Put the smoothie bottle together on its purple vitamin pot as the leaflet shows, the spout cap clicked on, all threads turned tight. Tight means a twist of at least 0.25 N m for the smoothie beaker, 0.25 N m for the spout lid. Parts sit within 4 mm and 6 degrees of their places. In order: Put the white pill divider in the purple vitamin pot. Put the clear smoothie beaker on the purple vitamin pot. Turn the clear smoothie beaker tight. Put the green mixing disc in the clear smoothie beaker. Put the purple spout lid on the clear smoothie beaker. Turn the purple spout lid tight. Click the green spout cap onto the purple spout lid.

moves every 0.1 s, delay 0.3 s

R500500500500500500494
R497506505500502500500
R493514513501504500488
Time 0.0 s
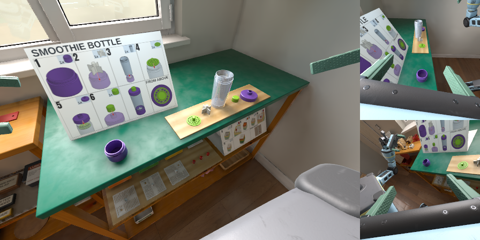C545 R555524301411543511531542585110e632570281 L423542304581535546543518411110e383581229

R487524522502507499500
R482532530503510498487
R478537536503511497500
R475539540503512496486
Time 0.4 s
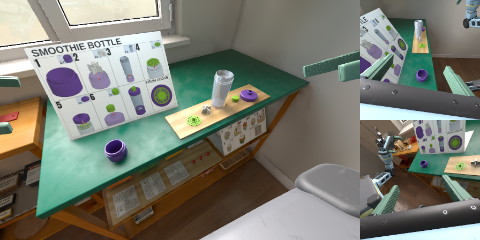C545 R552529306412544517536540584093e630574280 L423543304581535546543518411110e383581229

R473538542502514495500
R473537542500515493481
R476531537499514492500e509468511
R482523528499512493500
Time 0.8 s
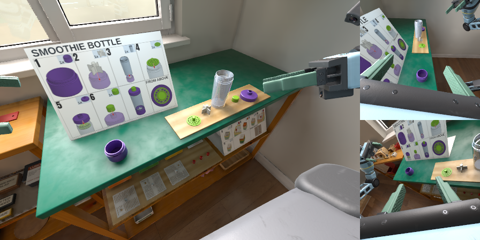C545 R541546322419548534553535578066e630577278 L423543304581535546543518411110e383581229

R487518522498511494500e502471515
R490517520498510494500e489489521
R490518523497512492500e475512531
R490525528496517488500e459522540
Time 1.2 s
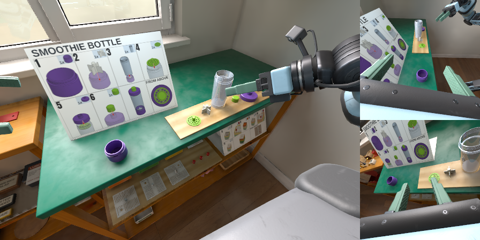C545 R533557335432557546569530566047e632563284 L423543304581535546543518411110e383581229

R490531532494521485497e450521543
R493535533493524483500
R497539532493525482500
R499536526495522484500e461506523
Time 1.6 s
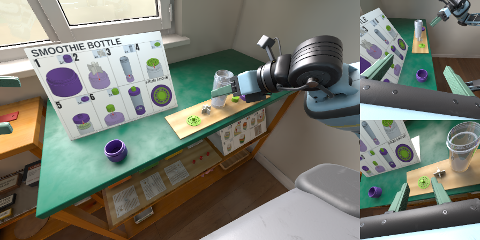C545 R528567346454569555586521547044e617570299 L423543304581535546543518411110e383581229

R501529518497517488500e476499515
R502517510498511493500e489496508
R502507504
hold
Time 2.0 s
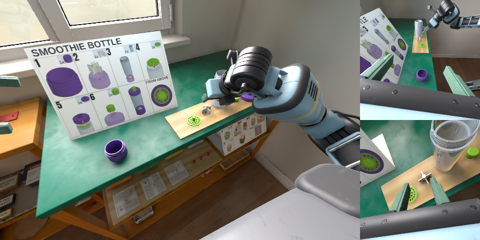C545 R527582357488580558599502517044e601573309 L423543304581535546543518411110e383581229

hold
R500502501500500500491
R499511507
R499521513500500500489
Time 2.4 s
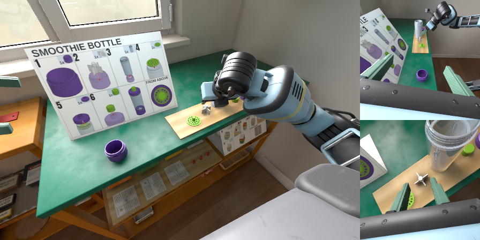C545 R528584358493581558599500513044e600572310 L423543304581535546543518411110e383582229

R499524515
R499522513
R499514507
hold
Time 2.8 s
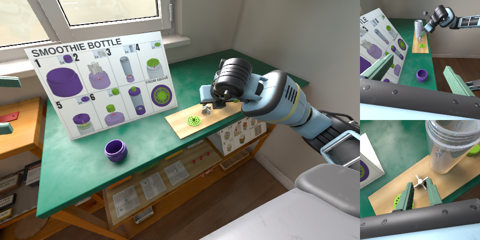C545 R527591363493581558599500512028e600575309 L423543304581535546543518411110e383582229

hold
hold
R500500500500500500472
hold
hold
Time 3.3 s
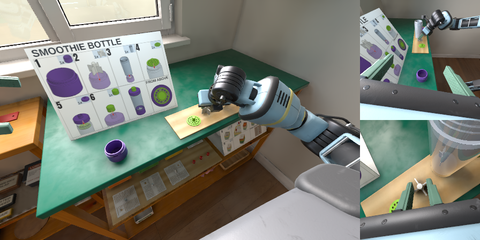C545 R527595365493581558599500513028e600576309 L423543304581535546543518411110e383582229

hold
hold
hold
R499487500500498500500
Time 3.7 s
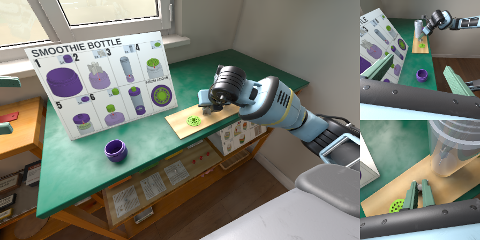C545 R527594365493581558599500513010e600576309 L423543304581535546543518411110e383582229

R497475499500495501500
R489469494500490500500
R480472488500486500500
R466477480500482500500
R455482473500479500500
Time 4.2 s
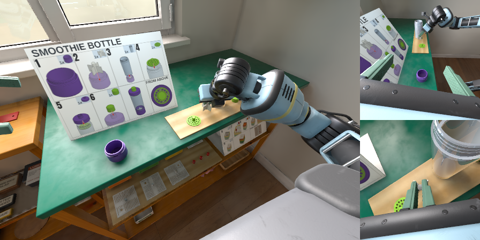C545 R525586364488581557598500520010e599573310 L423543304581535546543518411110e383582229

R448487467500479500500
R447491464500481500500
R446493462500483500500
R447493462500485500500
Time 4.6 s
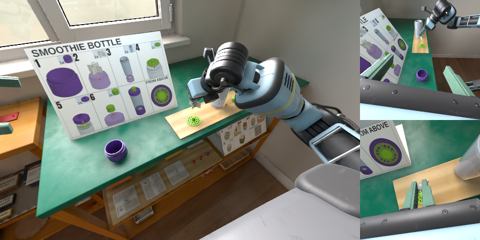C545 R508578353473581552588500547010e589571315 L423543304581535546543518411110e383582229

R447494461500486501500
R448496460500487501500e461487508
R448498460500487500500e461485507
R449499461499488500500e457491502
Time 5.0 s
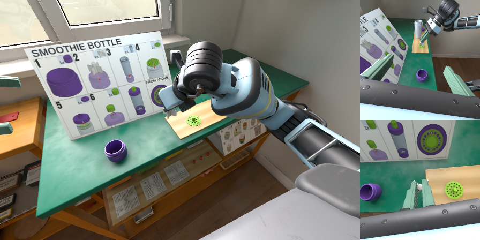C545 R485575336461581544575500566010e571572319 L423543304581535546543518411110e383581229

R452505463499488500500
R457509467500489500500
R468513475500491501500
R479513484500494501500
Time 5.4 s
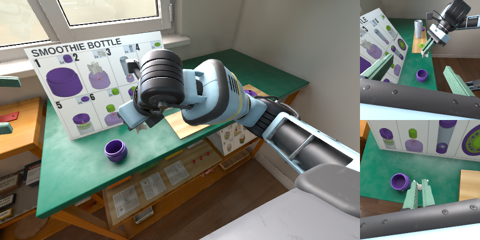C545 R463575320454581536562500579010e553567320 L423543304581535546543518411110e383581229

R490509492
R497504498500499500500
hold
R501500500
